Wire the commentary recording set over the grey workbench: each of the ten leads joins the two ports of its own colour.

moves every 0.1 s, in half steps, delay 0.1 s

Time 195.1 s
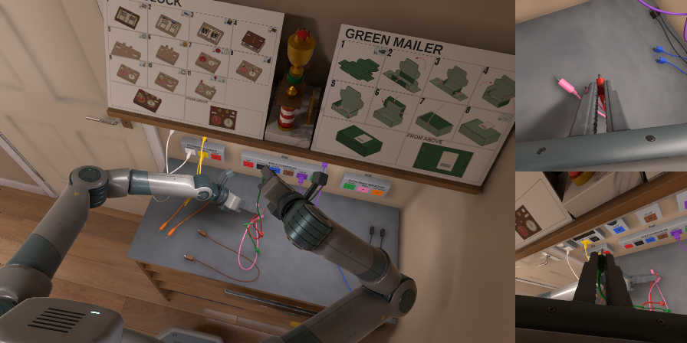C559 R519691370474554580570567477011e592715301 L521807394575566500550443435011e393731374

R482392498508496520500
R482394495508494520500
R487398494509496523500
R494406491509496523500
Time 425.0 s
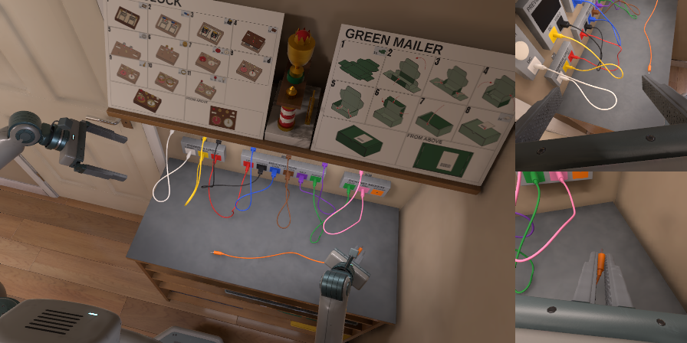C559 R609792356548562562580499440011e562785238 L415732400572568513518500402128e306719342

R573480602501454503500
R560484612501454503500
R548488619499456502500
R536492615500464500500
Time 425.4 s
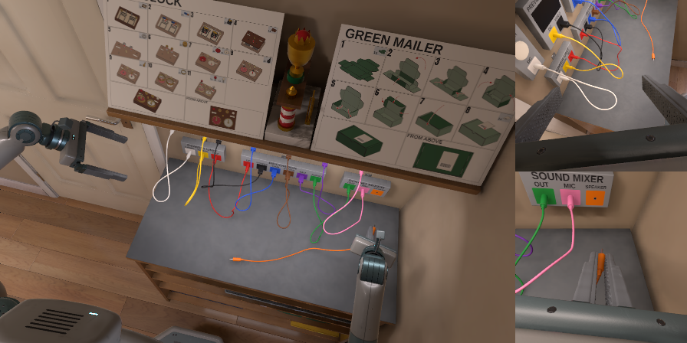C559 R621789375528562573593500464011e579771247 L415732400572568513518500402128e306719342

R529496608500472500500
R520498593500482500500
R514500577500490500500
R507500558
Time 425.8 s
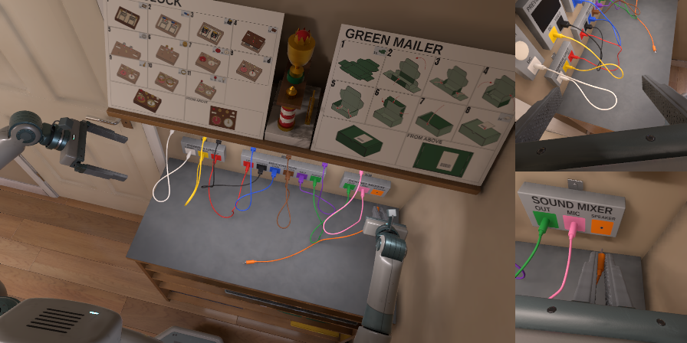C559 R626789392518562576597500477011e584764263 L415732400572568513518500402128e306719342

R503502538500498500500
R501500520
hold
hold
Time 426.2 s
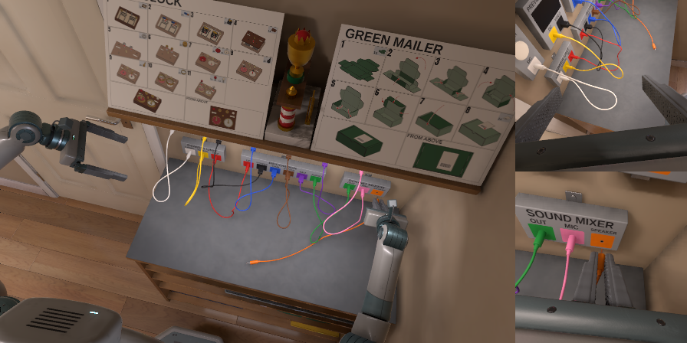C559 R627789397518562576597500478011e583763268 L415732400572568513517500402128e306719342

hold
R498498499
hold
R497498501
R496496499
hold
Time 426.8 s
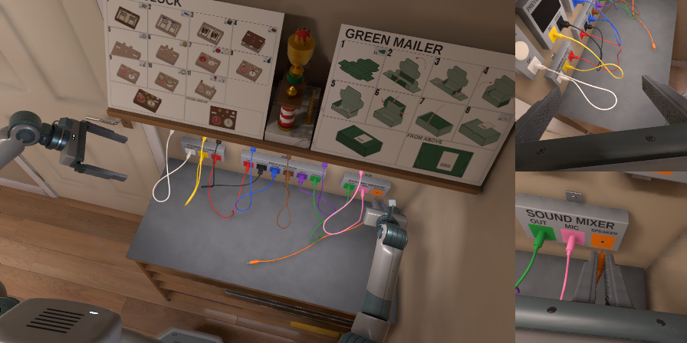C559 R626789398517562576597500478011e583763269 L415732400572568513518500402128e306719342

hold
R499498497
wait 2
R501498498504500501500
R503500499507500500500
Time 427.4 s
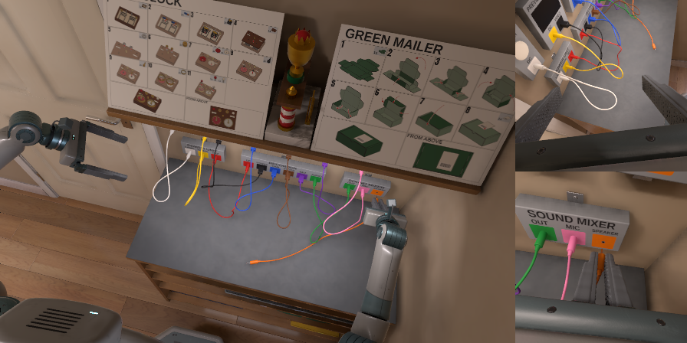C559 R626789398517562576597500478011e583763268 L415732400572568513517500402128e306719342

R502500504
R502500508
R503496514
R503496517
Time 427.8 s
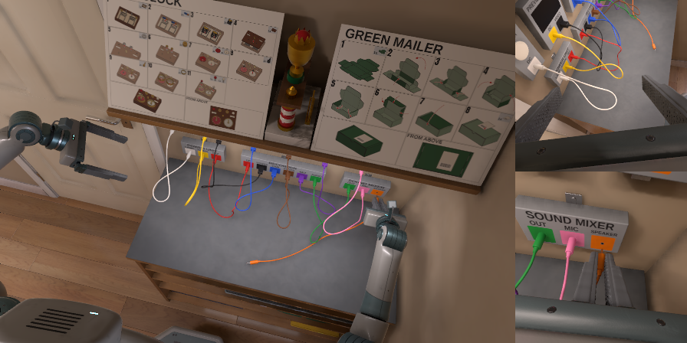C559 R627789399517560578598501478011e582764269 L415732400572568513518500402128e306719342

R503496517
R502498518501502498500
R502498518
R503498517
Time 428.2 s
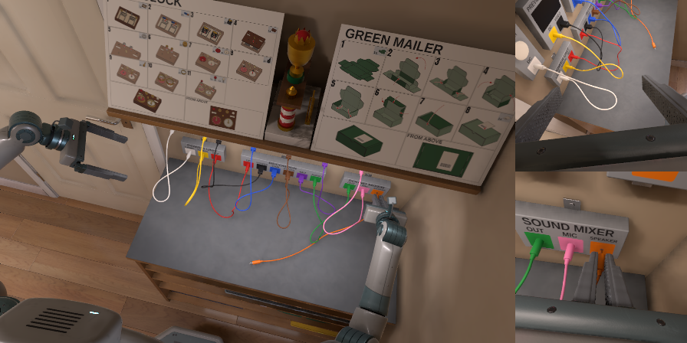C559 R628789402518560578597500477011e582763273 L415732400572568513517500402128e306719342

R505496518503500499500
R505498521
R505498521506500499500
R505498521
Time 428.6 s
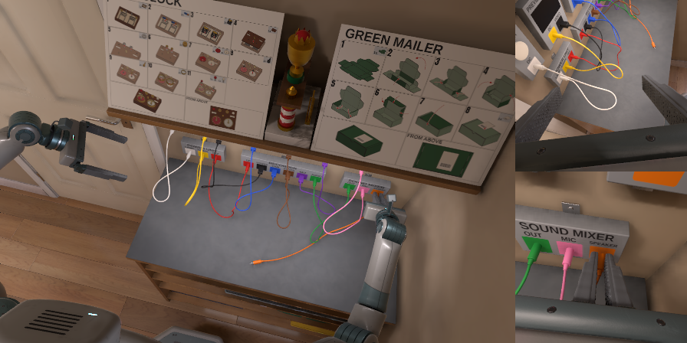C559 R628789405518560578597500477011e581763275 L415731400572568513517500402128e306719342

R504498515
hold
hold
R504498508503500499500
R503498502501500498500
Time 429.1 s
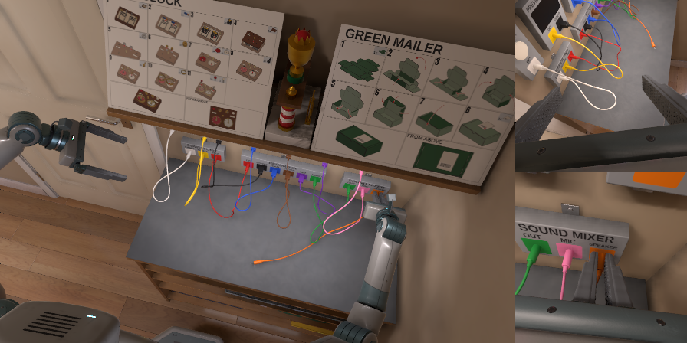C559 R628789405518560578597500477011e581763276 L415731399572568513517500402128e306719342

R499496497
R499496494500500500500
R497496493500500500500
hold
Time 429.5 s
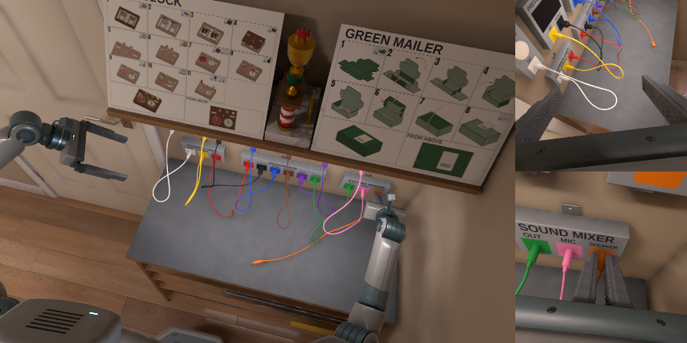C559 R628789405518560578597500477011e582763275 L415732400572568513518500402128e306719342

hold
hold
R498496496500500500519
hold
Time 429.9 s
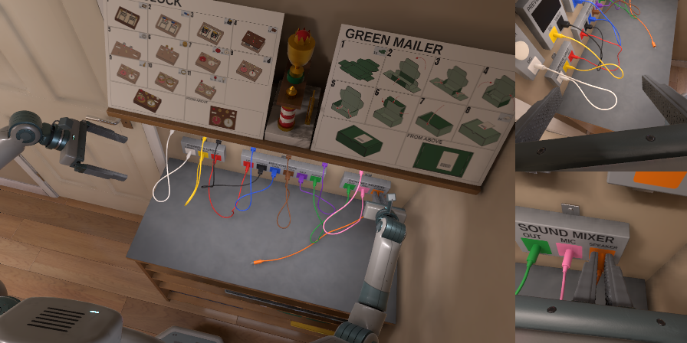C559 R628789405518560578597500477011e582763275 L415732400572568513518500402128e306719342

hold
hold
R497492486
R493478467
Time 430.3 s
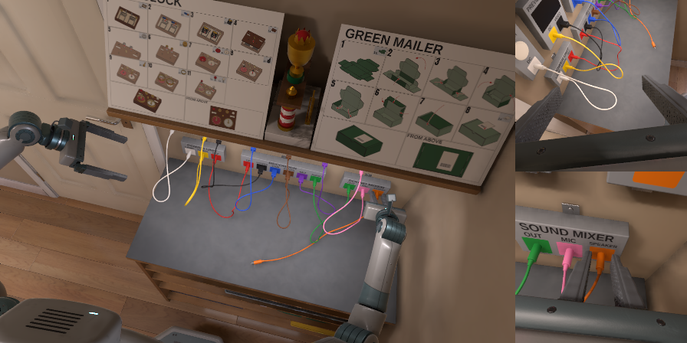C559 R628789404518560578597500477030e582763274 L415732400572568513518500402128e306719342

R486466442
R480462422
R473470405500498500500e512508407
R465482390500496500500
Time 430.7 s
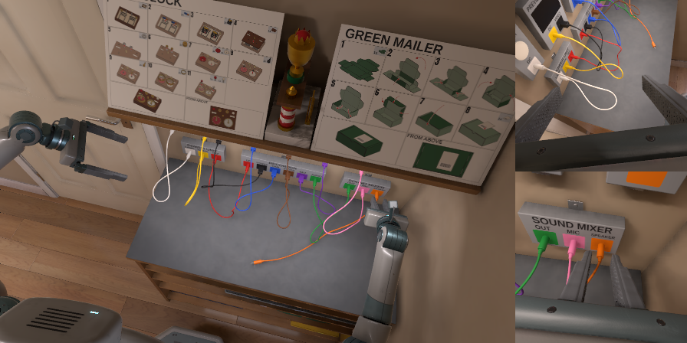C559 R625783392519560578597500477030e584763261 L415732400572568513517500402128e306719342

R457492385500488500500
R450500384500480500500
R444502390499470502500
R436504397499462502500e513468388
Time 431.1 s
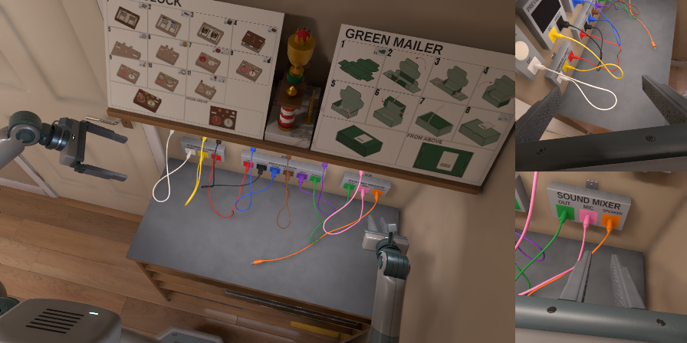C559 R617783372511560579599499486030e586762239 L415732400572568513517500402128e306719342

R430504407501456503505
R424504415502452501500
R421506423502452501500
R415508429500452500500
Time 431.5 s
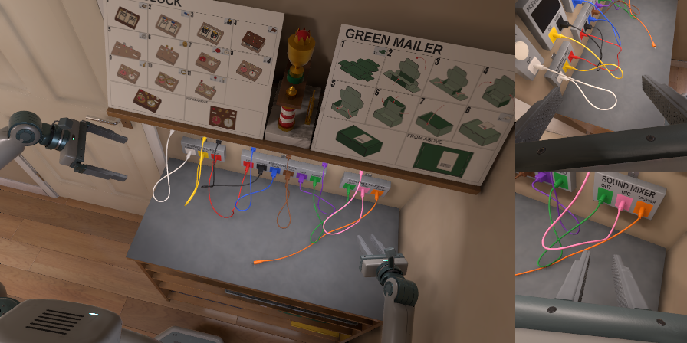C559 R605784357490560579599500513035e587757223 L415732400572568513517500402128e306719342

R409512434500452500500
R402512441500450500500
R399514449500450500500
R396516457499452502500
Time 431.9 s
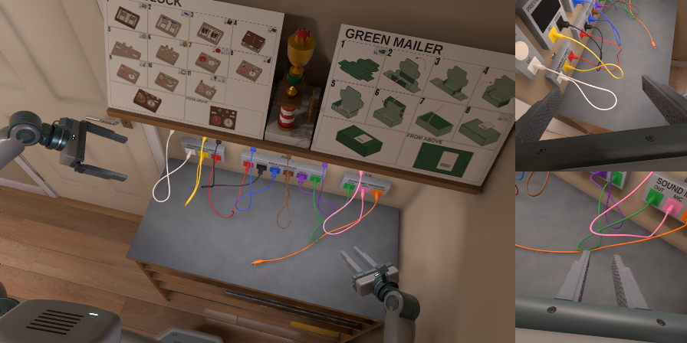C559 R588786347468560573591500541035e586756216 L415732400572568513517500402128e306719342

R394520465499452502500
R391520473499452502500
R392522481500452500500
R394522486500452500500
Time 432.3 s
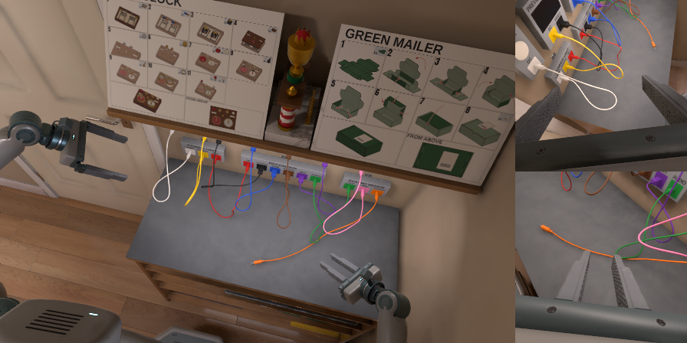C559 R570790342448560561576500565035e586757218 L415732400572568513518500402128e306719342

R396526493500452500500
R396526500500452500500
R398528504500454500500
R400528510500454500500
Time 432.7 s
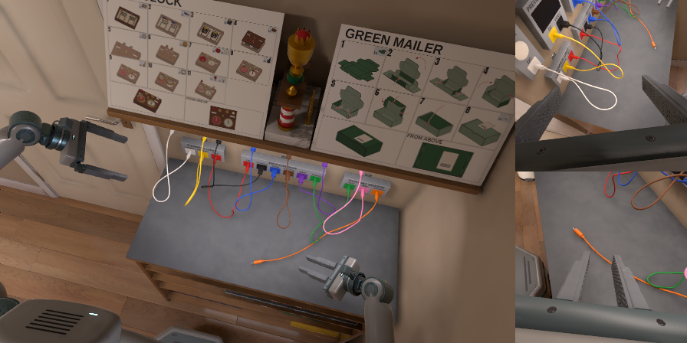C559 R552795341433560543554500584035e586760228 L415732400572568513518500402128e306719342

R402532514500454500500
R404534517500454500500
R408536522500456500500
R411536525500458500500
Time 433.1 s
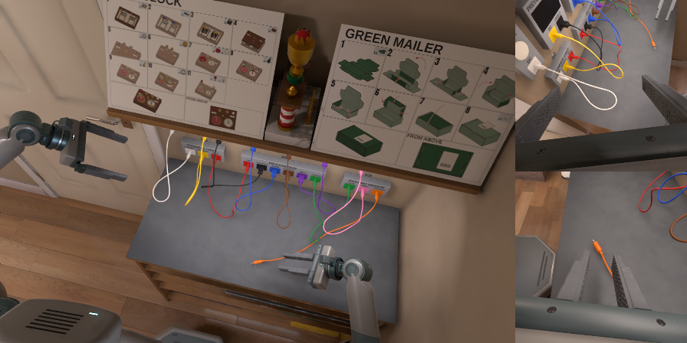C559 R535802345424560523529500596035e583766244 L415732400572568513518500402128e306719342

R423534525500466500500
R438528521500476500500
R459518514500486500500
hold
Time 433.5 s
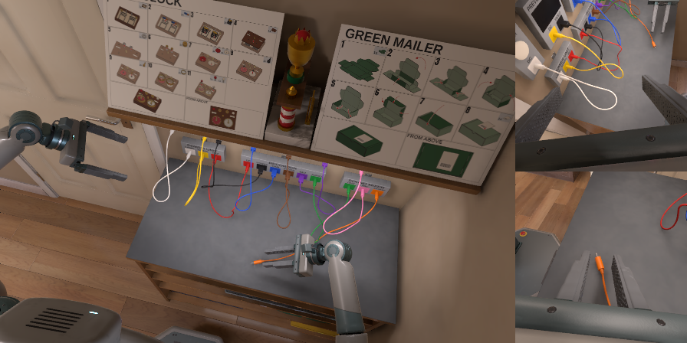C559 R523807349420560509512501599035e578771257 L415732400572568513518500402128e306719342

hold
hold
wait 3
R496504499499500487500
R491508499497502472500
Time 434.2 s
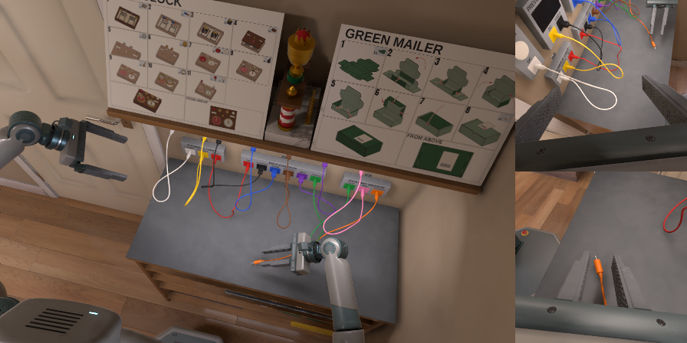C559 R522808349421561509511501599035e578771258 L415732400572568513518500402128e306719342

R487512501497502462500
R488512499495502458500
R488512499495502458500
R490514501496502459500
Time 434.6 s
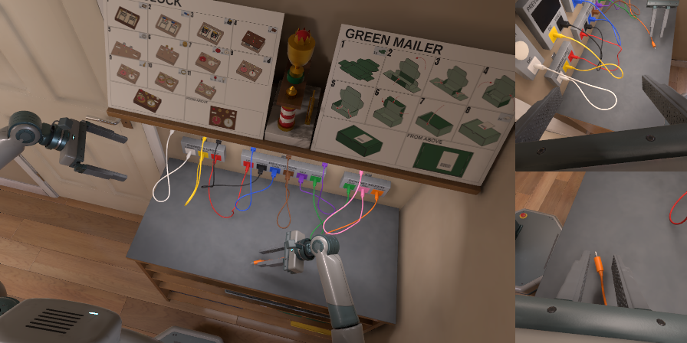C559 R520810349436576508512501599035e580769262 L415732400572568513518500402128e306719342

R492522502498500467500
R496532499497500479500
R497538498
R497538498
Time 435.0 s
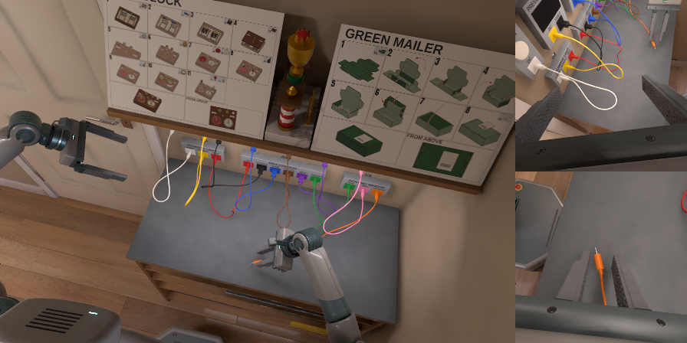C559 R519814350451587506513500599035e578769266 L415732400572568513517500402128e306719342

R497532498501500498500
R497524498
hold
hold
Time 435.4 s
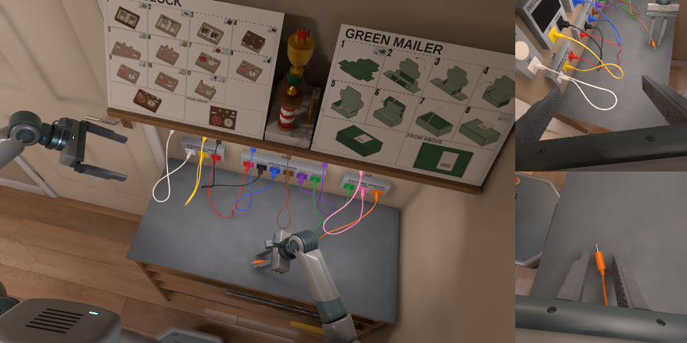C559 R518820350452588506513500599035e577771265 L415732400572568513517500402128e306719342

R501500498
R501500498500500500465
hold
hold
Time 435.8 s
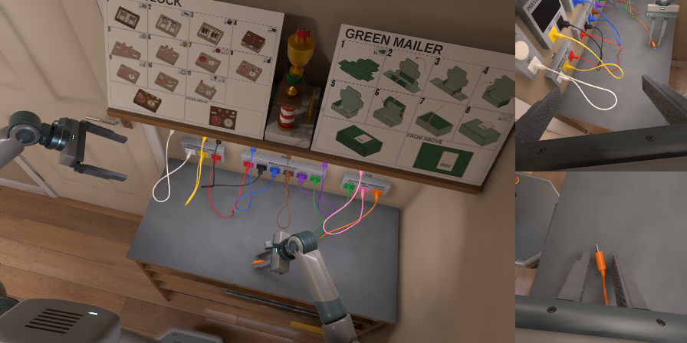C559 R518820350452588506513500599012e577771265 L415732400572568513517500402128e306719342

hold
hold
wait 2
R502478497e499500502
R507454493501504498500
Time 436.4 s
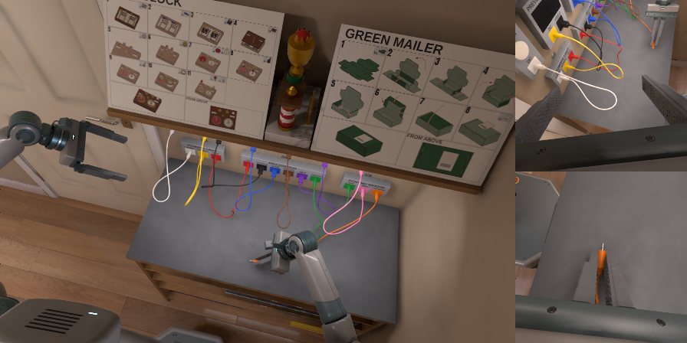C559 R519820350452588506513500599011e577771265 L415732400572568513518500402128e306719342

R522438486503512495500
R538440475506520492500
R558448464509528487500
R571454456513536485500
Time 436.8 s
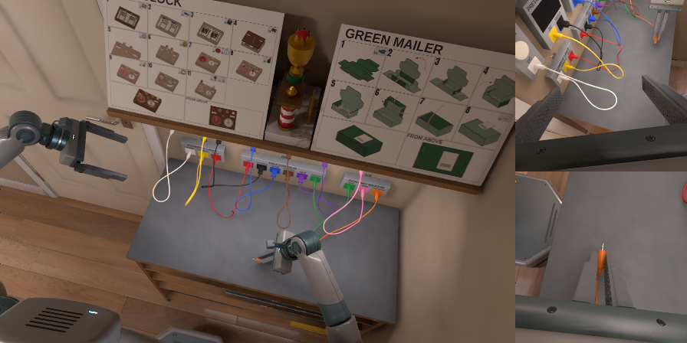C559 R523810347456589512521497598011e583766259 L415732400572568513517500402128e306719342

R580460453514540483500
R583460452512540482500e542450405
R585460456512540482500
R586458459512540482500
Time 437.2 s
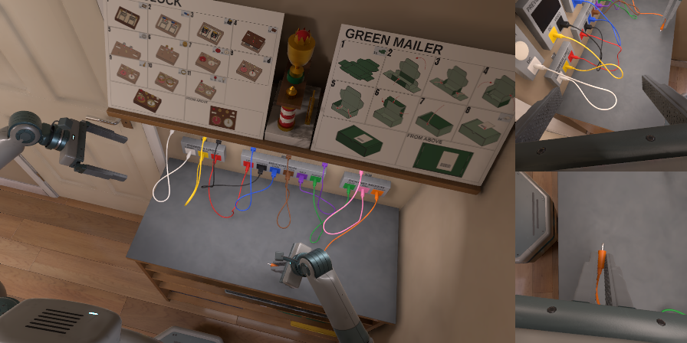C559 R537803339471591528542486590011e590757242 L415732400572568513517500402128e306719342

R586454461513542480500
R588452463513542480500e522444428
R588450465512542479500e517452435
R592450468511540481500e510458442
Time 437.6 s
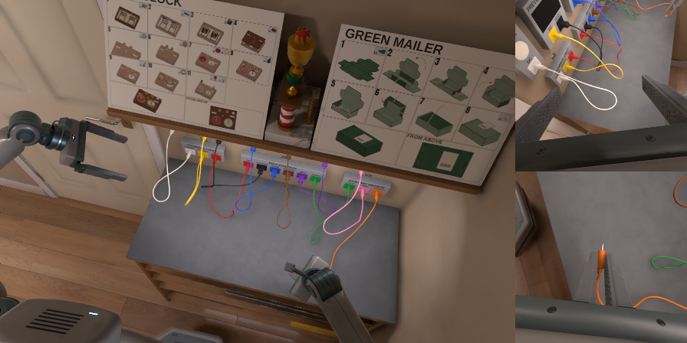C559 R552795333490591541561474575011e595746228 L415732400572568513517500402128e306719342

R593448473512540479500
R593448476513542480500
R594446481513542480500
R594446486513542480500
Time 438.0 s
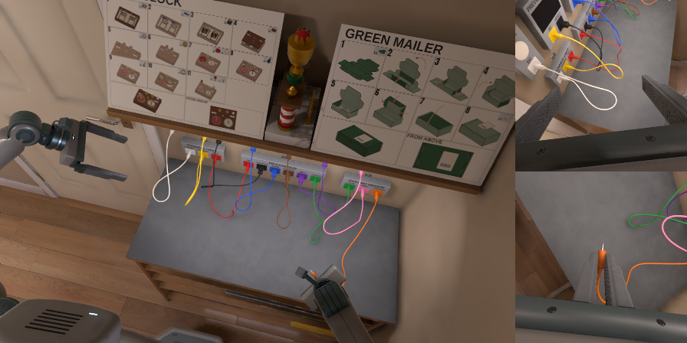C559 R570785328514587548575459553011e595741219 L415732400572568513517500402128e306719342

R597444493513542480500
R595444499512542479500
R594444507513542480500
R594444515513542480500
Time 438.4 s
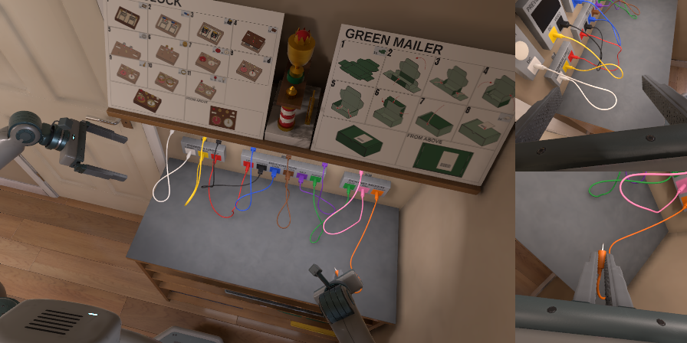C559 R585777327533581548579449533011e595741219 L415732400572568513517500402128e306719342

R591446525513542480500
R589448533513542480500
R583450541513542480500
R580452549512540482500
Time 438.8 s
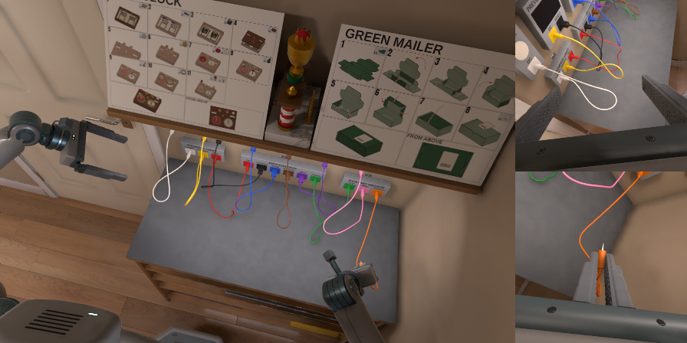C559 R601768332554572543578438508011e598741230 L415732400572568513518500402128e306719342

R577454561511536483500
R572458575510528485500
R570462590507520490500
R564466603504512493500
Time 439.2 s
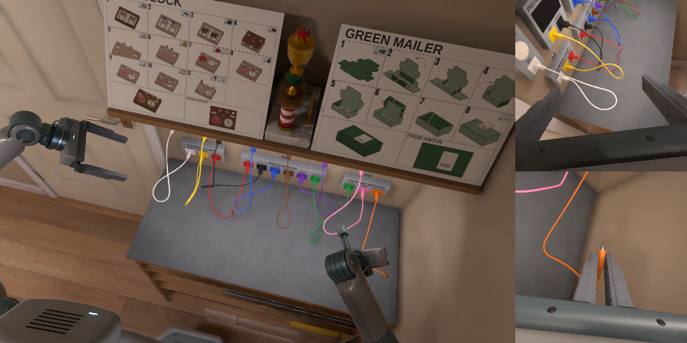C559 R615761344568564534571431488011e597745248 L415732400572568513518500402128e306719342

R558472614
R552478619
R546482625
R542486627
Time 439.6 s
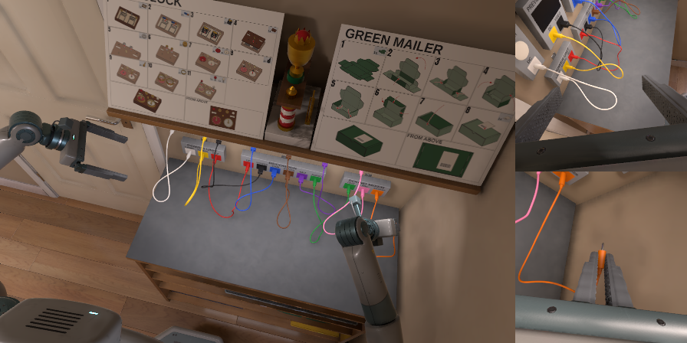C559 R625756364571563531569430484011e594747268 L415732400572568513518500402128e306719342

R534492622
R528494613
R522496597
R517498579
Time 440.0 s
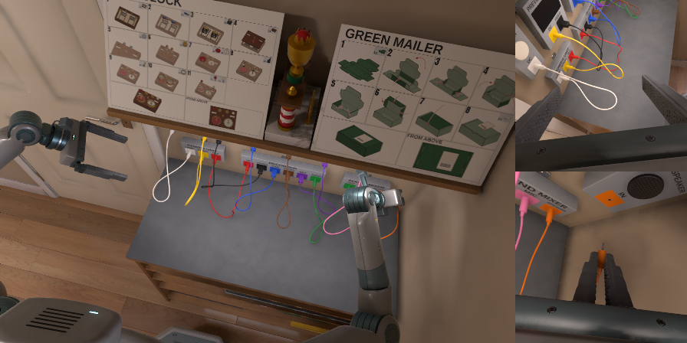C559 R632755387571563532569430484011e588745287 L415732400572568513518500402128e306719342

R513500557
R508500539
hold
hold
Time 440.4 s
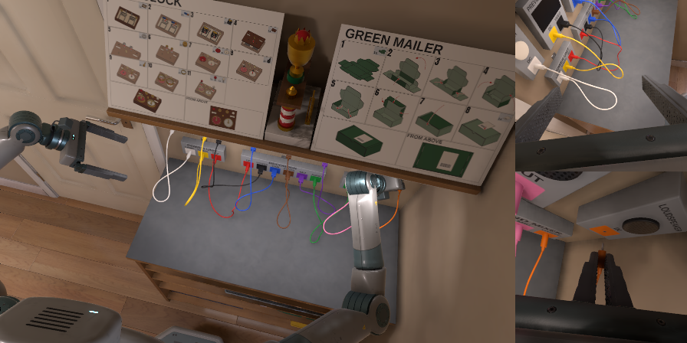C559 R634755395571563532569430484011e585744294 L415732400572568513518500402128e306719342

hold
hold
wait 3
R502500497
hold
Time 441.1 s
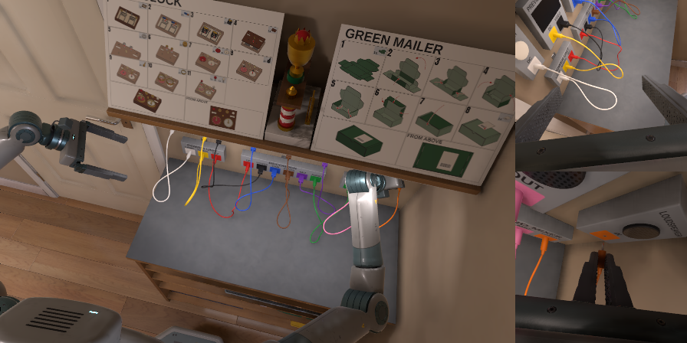C559 R634755395571562533569430484011e585744294 L415732400572568513518500402128e306719342

hold
R499498497
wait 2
R501496503504498498500
R503496509504496498500
R504496515504496498500
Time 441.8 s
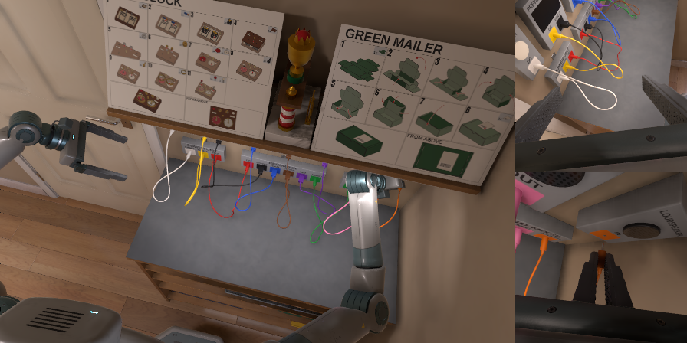C559 R634755396571562533569429484011e585745294 L415732400572568513517500402128e306719342

R505498518
R502498518
R502496518
R502496518
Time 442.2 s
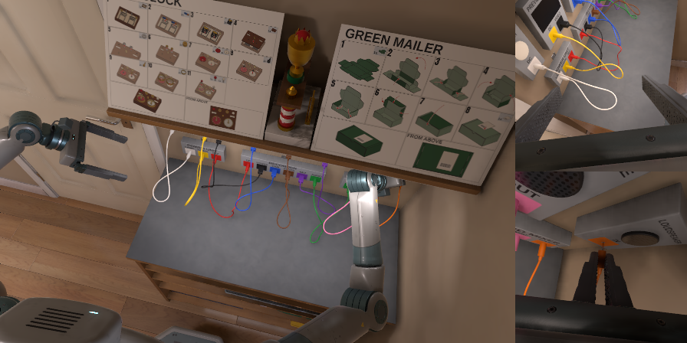C559 R635755399571561535569429484011e584744296 L415732400572568513518500402128e306719342

R504498519503498499500
R504498522
R504498522506496499500
R507498526
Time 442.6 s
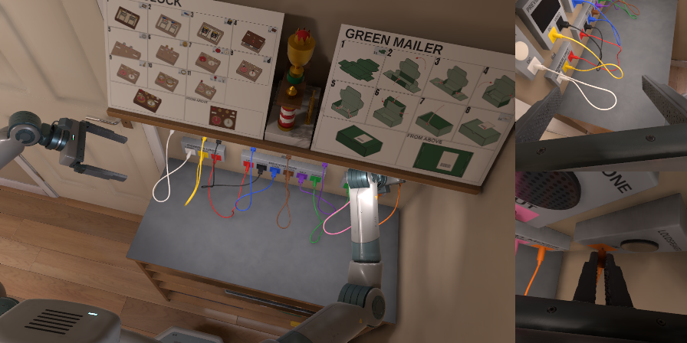C559 R636755401571561534569429484011e583743298 L415731399572568513517500402128e306719342

R507498529
hold
hold
R505498521507494497500
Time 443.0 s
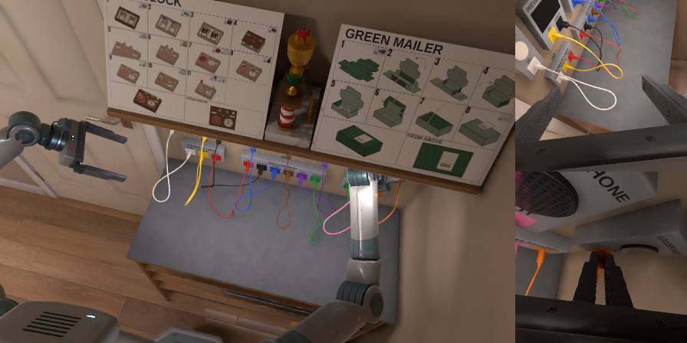C559 R636755402571562534569429484011e583743300 L415731399572568513517500402128e306719342

hold
hold
hold
R502498511504496498500
R499498504
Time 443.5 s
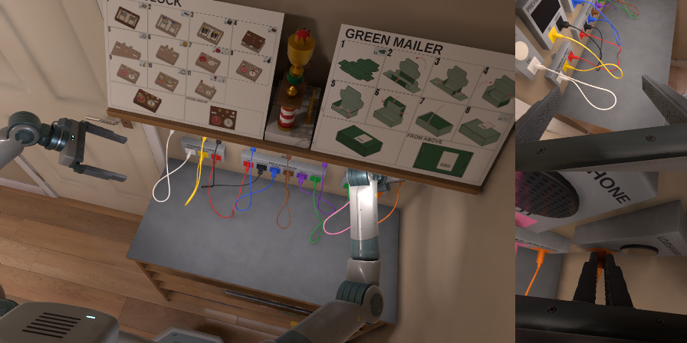C559 R636755402571562534569429484011e583743300 L415731399572568513517500402128e306719342

R498498499504498498500
R496498495503498499500
R496496495
hold
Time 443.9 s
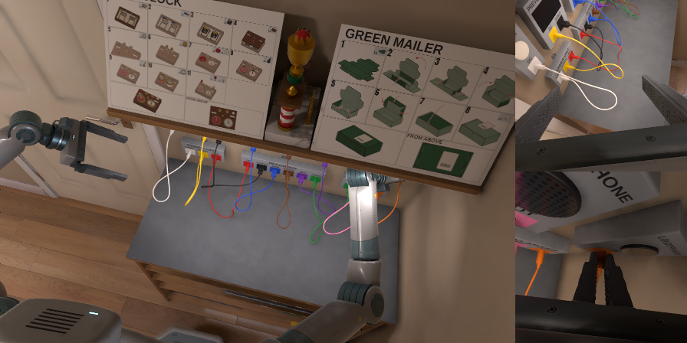C559 R636755402572561535568429484011e583743298 L415732400572568513518500402128e306719342

hold
R495496497500498500524
hold
R498496496
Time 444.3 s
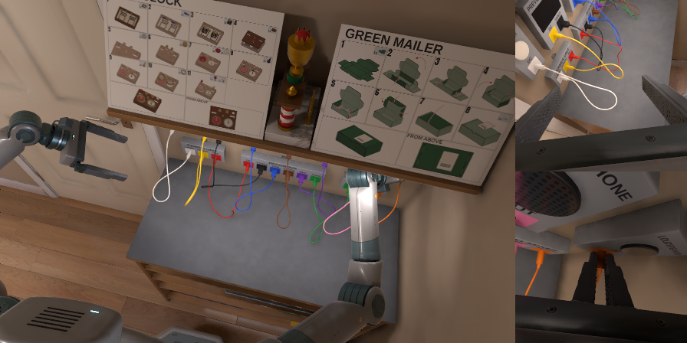C559 R635755402571561535568429484035e584744298 L415732400572568513518500402128e306719342

hold
R501498496 L503500495500498500460
R493496481 L521504480501486498460
R485492461 L542512463501474498460
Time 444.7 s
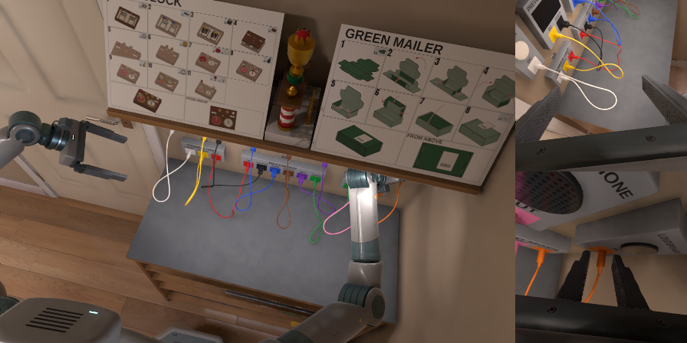C559 R635755401571561535568429485035e584744297 L415732400572568513518500402101e305719341

R478492439501500503500 L569518457502462497460
R474494424503498507500 L590522466504456498460
R469500414506494513500 L607524488505454496484
R464506406507490519500 L614524506503454495500
